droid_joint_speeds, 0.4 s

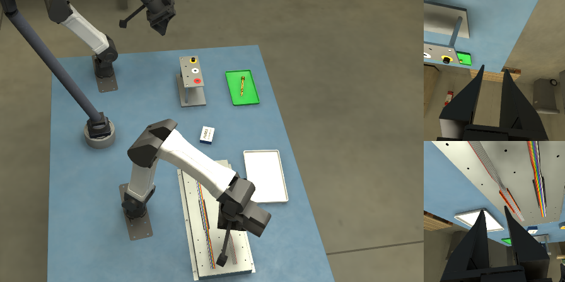R joints -44 8 99 79 63 -115, 304 -481 104, 25 40 -88, -92 38 -9, 28. L joints -4 -32 122 58 83 -11, 279 304 160, 54 -8 -84, 14 99 0, 28. Camera -22 -1095 1384, 22 57 -79, 96 -28 7

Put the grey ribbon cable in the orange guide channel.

[-0.08, -0.10, -0.12, 0.15, -0.06, 0.09, 0.62, 0.00, 0.00, 0.00, 0.00, 0.00, 0.00, 0.62]
